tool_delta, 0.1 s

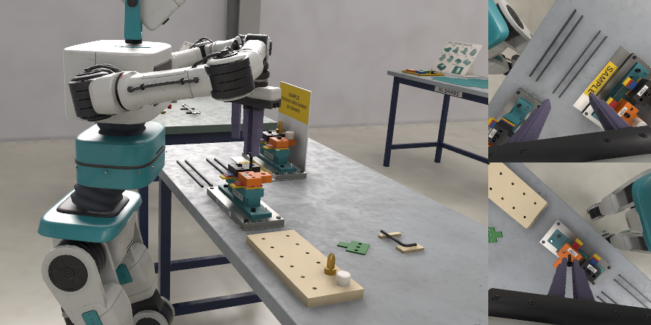R 37 373 1403, 0 100 0, -81 0 58, 12. L 13 394 1702, 0 100 0, 38 0 93, 87. Base. Camera 546, 1 28 96, 100 -5 0

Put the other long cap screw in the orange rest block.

R500499502500500493488 L500500500 B500500500
